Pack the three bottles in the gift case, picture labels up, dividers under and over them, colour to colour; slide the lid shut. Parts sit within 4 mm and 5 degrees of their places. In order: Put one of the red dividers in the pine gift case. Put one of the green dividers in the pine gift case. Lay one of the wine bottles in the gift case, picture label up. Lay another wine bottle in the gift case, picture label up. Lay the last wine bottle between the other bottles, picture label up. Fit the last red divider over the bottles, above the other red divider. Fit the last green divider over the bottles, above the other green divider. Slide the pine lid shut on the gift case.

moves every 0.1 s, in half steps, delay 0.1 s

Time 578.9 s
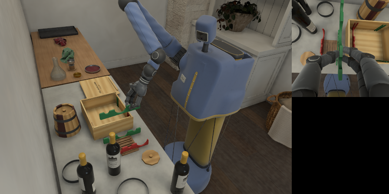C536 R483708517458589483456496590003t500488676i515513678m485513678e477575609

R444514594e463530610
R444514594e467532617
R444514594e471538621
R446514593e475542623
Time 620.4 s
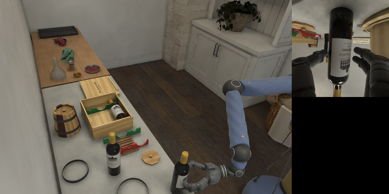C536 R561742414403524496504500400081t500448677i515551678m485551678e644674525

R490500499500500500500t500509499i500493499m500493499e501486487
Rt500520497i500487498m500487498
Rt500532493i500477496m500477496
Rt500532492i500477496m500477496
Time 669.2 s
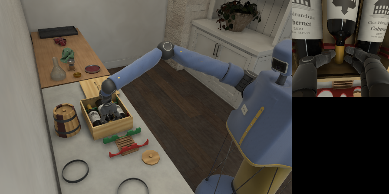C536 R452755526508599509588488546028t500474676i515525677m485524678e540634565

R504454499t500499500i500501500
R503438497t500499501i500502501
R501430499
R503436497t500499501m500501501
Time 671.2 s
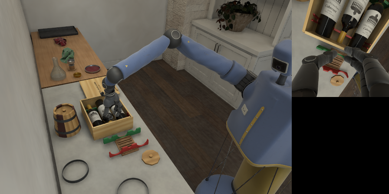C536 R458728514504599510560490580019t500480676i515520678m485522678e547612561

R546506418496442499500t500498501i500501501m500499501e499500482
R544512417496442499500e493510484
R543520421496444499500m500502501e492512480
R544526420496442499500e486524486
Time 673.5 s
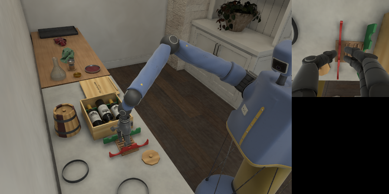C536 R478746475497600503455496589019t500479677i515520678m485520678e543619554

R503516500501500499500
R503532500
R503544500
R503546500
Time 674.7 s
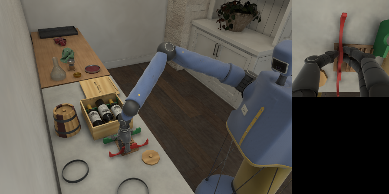C536 R478764476498600504455495589008t500484677i515515678m485516678e539630552

Ri500499499m500496500
Rt500502499i500498499m500501500
Rt500512495i500492497m500494498
Rt500523489i500483493m500486494
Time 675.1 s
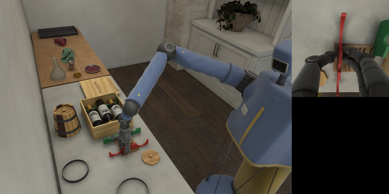C536 R478764476498600504455495589007t500484677i515513678m485514678e539630552

Rt500532482i500475488m500477489
hold
Rt500529483
Rt500529484i500475488
hold
R503492500
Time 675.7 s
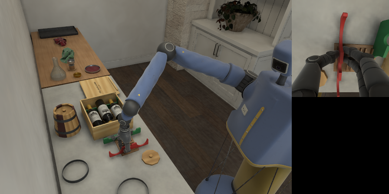C536 R478764476498600504455496589003t500487676i515512678m485512677e539630552

R504484499
R504472499
R503460500499500501500
R501448499496500507500
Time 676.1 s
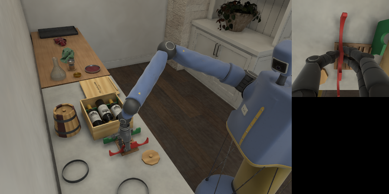C536 R479760476498600504455496589003t500488676i515512678m485513677e540628553

R501442499494500514500
R496436499490500524500
R490432496483500534500
R483434494479500541500
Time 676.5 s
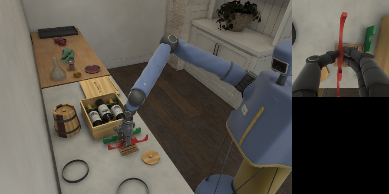C536 R477748476485599498456495590003t500488676i515512678m485513677e544621561

R477436491477500545500e526482584
R472440489476500547500e524490575
R468446487476500547500
R462454487476500547500
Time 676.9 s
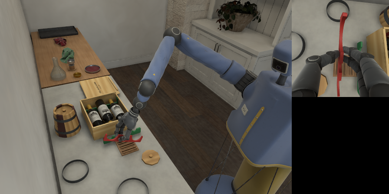C536 R471735474454587483457496590003t500488676i515512678m485513677e549616578

R458464486476500547500
R453472484476500547500
R452478486477500548500
R452488486477500548500e488570540
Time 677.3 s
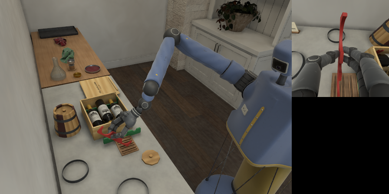C536 R460727470429563470459497591003t500488676i515512678m485513677e551621589

R453498484476500547500e483590537
R455508486477500542500m500477488e480604534
R459516490480500539500e479616527
R468516493484500532500e482604515
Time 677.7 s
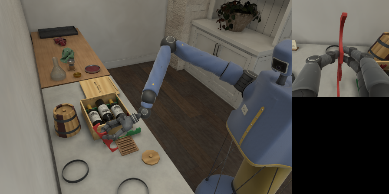C536 R450726467414534463460498592003t500487676i515512678m485512677e548636596

R479514496489500525500
R489504494491498517500
hold
hold
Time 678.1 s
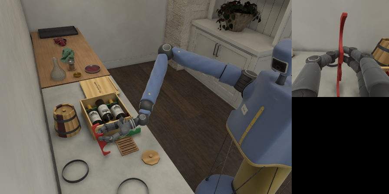C536 R445728467410518461460499592002t500487676i515512678m485512677e545650597

hold
R501500499
hold
hold
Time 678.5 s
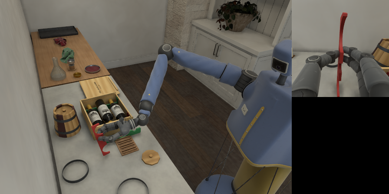C536 R445728467410518461460499592002t500487676i515512678m485512677e545650597

R503498497501500501500
hold
hold
hold
R499500496
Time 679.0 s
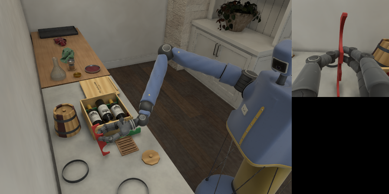C536 R445729466410517461460498592002t500487676i515512678m485512677e545650596

R496504493
R497510494
R501512499
R518508507
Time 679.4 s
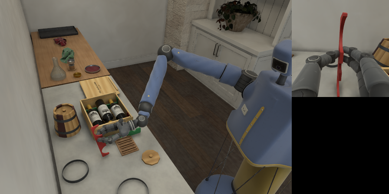C536 R444730466410517461460498592002t500487676i515512678m485512677e544651595

R537502514
R551500523
R558500527501500499500
R561502527504500493500
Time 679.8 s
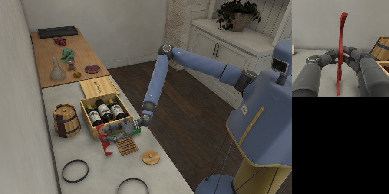C536 R452731470410517461460498592002t500487676i515512678m485512677e545651598

R559504526507500487500e522482540
R556508523510500479500e524460533
R551510520514498472500e525450528
R545514520517498466500
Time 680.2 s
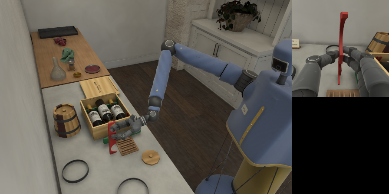C536 R464731475412527461459498591002t500488676i515512677m485513678e550646606

R538518519519500462500
R534522517521502459500
R532520516524502456500t500528485i500477489m500475488
R535526516527500451500
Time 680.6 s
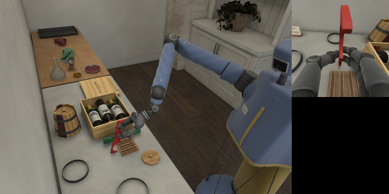C536 R472734479422552466458497591002t500488676i515512677m485513678e553636607

R531526514526500449500e495442446
R528522514526502449500t500525486i500475488m500480489
R527518513527502451500t500523487i500474487m500487493
R527522513527502451500
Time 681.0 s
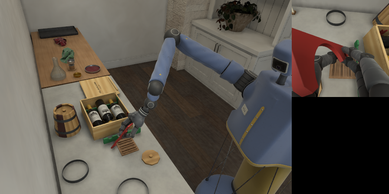C536 R478740482445580477457497590000t500492674i515511677m485504674e553625598

R524528513526502449500i500477489m500489494
R525540514527502445500t500524485i500475488m500489494
R523546509527502442500t500520488i500478490m500487494
R517530503524502451500t500520488m500486494
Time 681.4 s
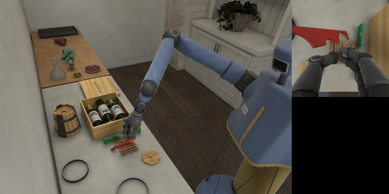C536 R483747485473596492455495589000t500497672i515505675m485504674e549621585

R516520502517502463500
R508506500509502480500t500521487
Rm500485493
R503496500i500482491
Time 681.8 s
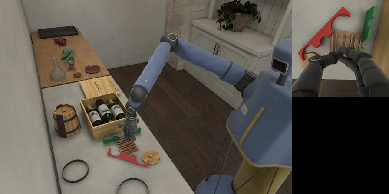C536 R486751486495600501455496589000t500497673i515504675m485504674e545623571

Rt500520488i500483491m500486493
Rt500515491i500488494m500491496
R501498496500502500500t500511493i500491495m500494497
R503498492500506500500t500496499i500506500m500508502
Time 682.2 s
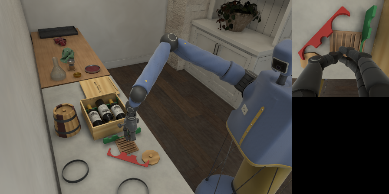C536 R486751486495600502456496590000t500496673i515504676m485504674e544623570

R507498484500512500500t500475503i500525503m500523504
R509500475500520500500t500470504i500534503m500532505
R510502468501528499500t500469504m500528503
R510504465501530499500t500483501i500515500m500516501
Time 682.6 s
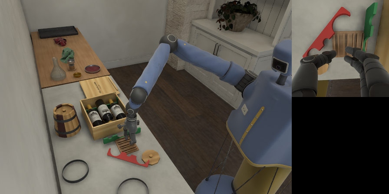C536 R487751482495600502466496594034t500472676i515529679m485528678e544624568

R510502462501532499500
R510502462501532499500
R510502462501532499500
R510502462499532499500i500499500m500500499
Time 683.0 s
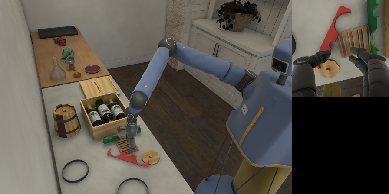C536 R488752475498600504489496599055t500460676i515538678m485538679e541627561

R512502463499532499500t500501500m500499499
R512502463501532499500
R510502462501532499500
R510502462501530499500
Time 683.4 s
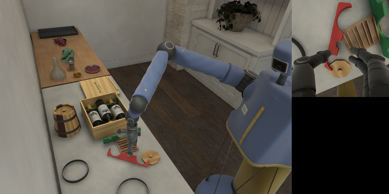C536 R490753467500600504513496599054t500461676i515537678m485537678e539631555

R509500469500526500500
R507500476500518500500
R506500486500512500500
R504500493
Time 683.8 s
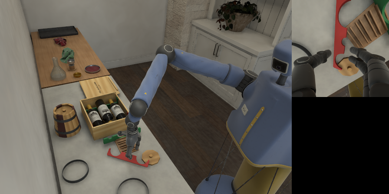C536 R492754461501600504529496595054t500461676i515537678m485537678e538634550

hold
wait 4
R503496500
hold
hold
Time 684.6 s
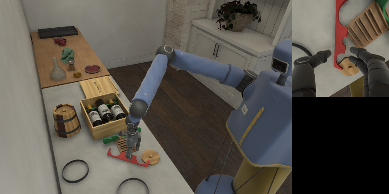C536 R492754461501600504531496595054t500461676i515537678m485537678e538634550

hold
R503506497
R504516499
R503528500497500500500
R503536500496500501500e494526514
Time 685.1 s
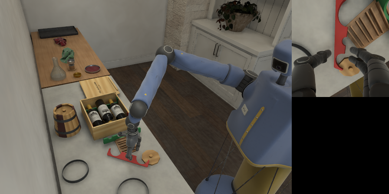C536 R492756461501600504531496595054t500461676i515537678m485537678e538635550

R503540500494500503500e494526514
R504536499496500501500
R503528500
R501522499
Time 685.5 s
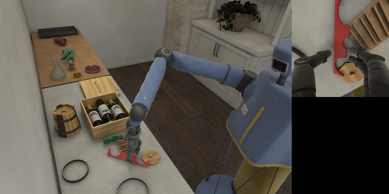C536 R492764461500600501531499595054t500461676i515537678m485537678e536640552

R501514499499500501500
R501508499t500503500i500497500m500497500
R500502497m500498500
R500500494t500508499i500493499m500494500
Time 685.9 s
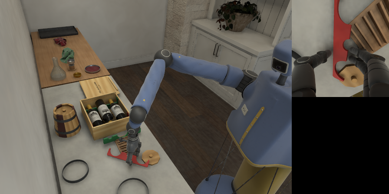C536 R492768461500600500531500595053t500462676i515537678m485537678e536643553

R500500492t500512497i500489498m500491498
R500500492t500511497m500491498
R501498493t500511497i500490498m500490498
R501498493t500510498i500491498m500491499
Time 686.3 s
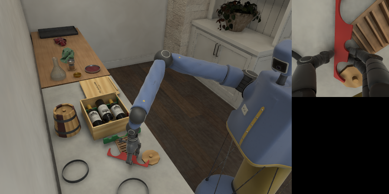C536 R491768460500600500531500595033t500473674i515528677m485529676e536643552

R501496493t500508499i500492499m500492499
R501496493t500507499i500493499m500493499
R501496493t500506499i500494499m500494499
R500498492i500495500m500495500
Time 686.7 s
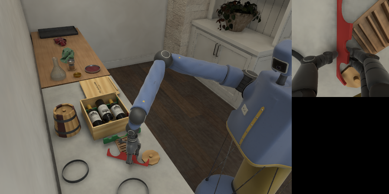C536 R491768459500600500531500595014t500483672i515519675m485519675e536643551

R499498493t500505500i500495500m500495500
R500496494i500496500m500496500
R500496494t500505499i500495499m500495499
R500496492t500506498i500494499m500494499
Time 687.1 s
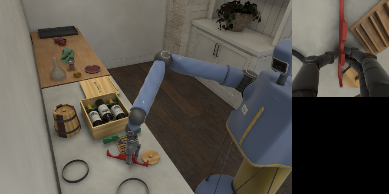C536 R491768458500600500531500595006t500486673i515514675m485515676e536643550

R500496492t500507498
R500496494
R500496494t500508497i500493498m500494498
Rt500508497m500493498
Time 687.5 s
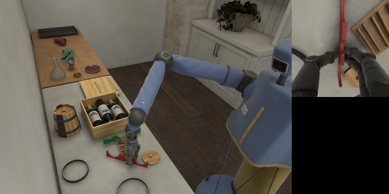C536 R490768457500600500531500595005t500487674i515514676m485514676e535643548

R501496496
hold
Rt500509497i500492498
hold
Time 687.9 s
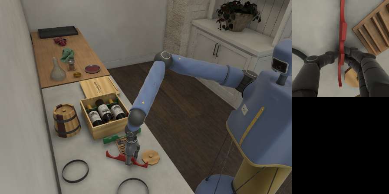C536 R490768456500600500531500595005t500487674i515513676m485514676e535643548

hold
Rt500510496m500492497
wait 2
R503498497506500497500t500516492i500486494m500487495
R501498496511500497500t500518491i500484493m500485494
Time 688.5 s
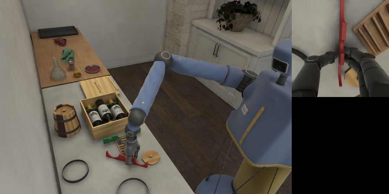C536 R490768456500600500531500595004t500487674i515513677m485514677e535643548

R501498493514500497500t500519491
R500498494513500496500t500514494i500488496m500489496
R501498496509500497500t500505498i500496499m500496499
Rt500499500i500501500m500501500
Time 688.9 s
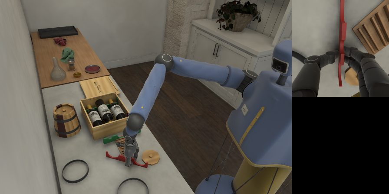C536 R490768455503600509531490595004t500487674i515513677m485514677e536643538

Rt500498500i500502500m500502500
Rt500498500i500502500m500502500
hold
hold
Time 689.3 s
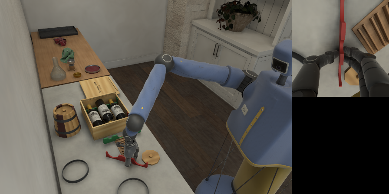C536 R490768456503599510531490595009t500485675i515515677m485516677e536642537

hold
hold
R500496503496498501500
R496494504491496503500
R484492510491496503500t500499500i500502500
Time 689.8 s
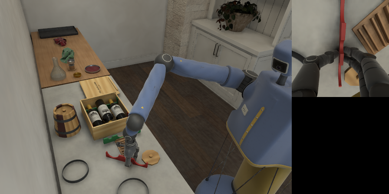C536 R490768456502600508530492595009t500484675i515515677m485516677e536642538

R474492511493498501500t500498500m500501500
R465494510i500502500
R462494510t500498501
R462494510t500498501i500502500m500502500
